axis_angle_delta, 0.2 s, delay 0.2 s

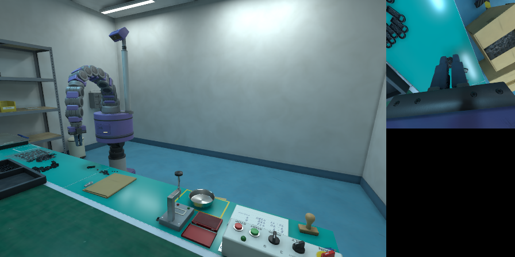R 550 140 141, -1 0 -100, -88 48 1, 11. Base. Camera 1508 1184 520, -94 -25 -21, -26 97 1

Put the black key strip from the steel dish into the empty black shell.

position: 2.1 7.8 -6.3; rotation: 0.01 -0.01 1.00 41.3; gripper: 0.8
base: 0.0 0.0 0.0
